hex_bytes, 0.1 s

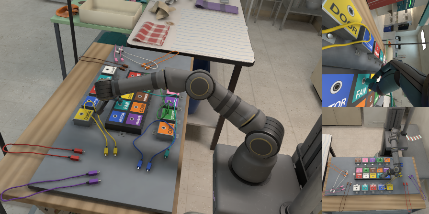R -109 700 880, 51 79 35, -55 -1 83, 0, tips 11 32 104, 13 51 105, 6 37 53. Base. Camera 780, 6 63 77, 100 -9 0

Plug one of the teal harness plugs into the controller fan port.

8117F281E7E98027F0FF780580D7F38007F97F3800800800800800800
